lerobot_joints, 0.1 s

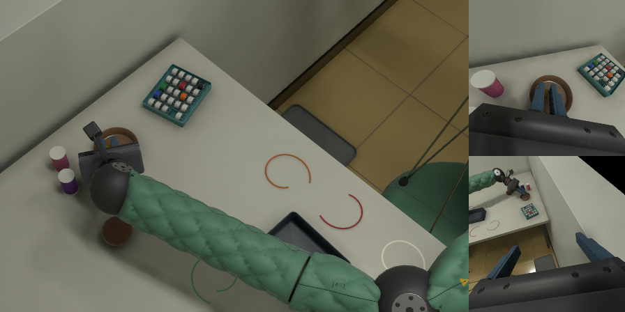R joints 0 37 44 142 -106 102 -10, 495 -497 309, 70 30 -64, 45 -89 8, 110. L joints 63 15 -68 60 106 -56 117, 965 -113 38, 3 -80 -60, -100 -4 0, 11. Torso joints 681. Camera 924 560 1135, -16 -47 -87, -97 22 5
{"right_j1.pos": -0.5, "right_j2.pos": 36.6, "right_j3.pos": 44.4, "right_j4.pos": 141.6, "right_j5.pos": -105.7, "right_j6.pos": 102.2, "right_j7.pos": -10.0, "right_grip.pos": 100, "left_j1.pos": 63.0, "left_j2.pos": 15.4, "left_j3.pos": -68.1, "left_j4.pos": 60.1, "left_j5.pos": 105.9, "left_j6.pos": -56.2, "left_j7.pos": 117.2, "left_grip.pos": 10, "t1.pos": 681.5}

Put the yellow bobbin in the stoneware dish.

{"right_j1.pos": -0.4, "right_j2.pos": 36.7, "right_j3.pos": 44.3, "right_j4.pos": 141.6, "right_j5.pos": -105.7, "right_j6.pos": 102.2, "right_j7.pos": -10.0, "right_grip.pos": 100, "left_j1.pos": 63.0, "left_j2.pos": 15.3, "left_j3.pos": -68.2, "left_j4.pos": 60.0, "left_j5.pos": 105.8, "left_j6.pos": -56.2, "left_j7.pos": 117.2, "left_grip.pos": 23, "t1.pos": 681.3}
